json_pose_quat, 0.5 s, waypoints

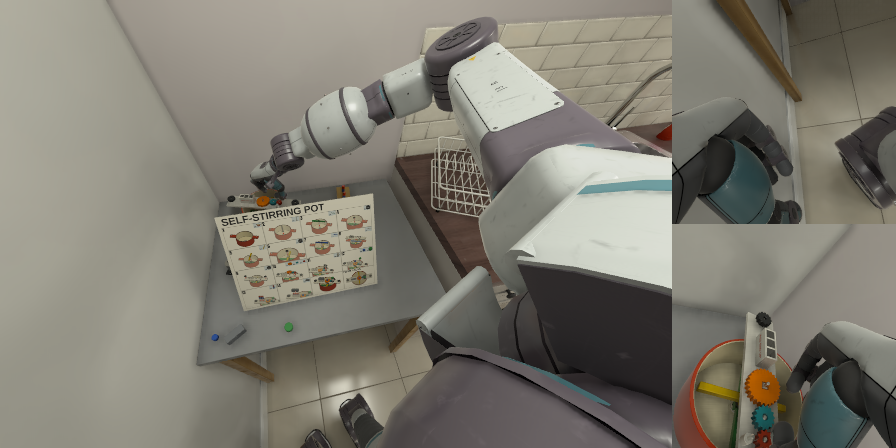R 757 -224 926, 7 -11 -99, 91 42 2, 22, tips 24 29 133, 25 88 136, 8 54 92. L 80 221 562, -45 -1 -89, -89 0 45, 30, tips 21 -33 153, 30 -83 154, 6 -83 155. Base. Head -36 51. Camera 106 -45 1531, 51 -37 -78, -59 -81 0
{"right": {"position": [0.757, -0.224, 0.926], "rotation": [0.056, 0.537, 0.841, -0.026], "gripper": 0.022, "thumb": [0.024, 0.029, 0.133], "index": [0.025, 0.088, 0.136], "middle": [0.008, 0.054, 0.092]}, "left": {"position": [0.080, 0.221, 0.562], "rotation": [0.165, 0.690, -0.686, -0.161], "gripper": 0.030, "thumb": [0.021, -0.033, 0.153], "index": [0.030, -0.083, 0.154], "middle": [0.006, -0.083, 0.155]}, "base": [0.000, 0.000, 0.000], "head": [-0.628, 0.891]}

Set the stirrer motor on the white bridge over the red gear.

{"right": {"position": [0.753, -0.215, 0.957], "rotation": [0.056, 0.530, 0.846, -0.027], "index": [0.024, 0.088, 0.136], "middle": [0.008, 0.055, 0.092]}, "left": {"index": [0.030, -0.084, 0.155]}}
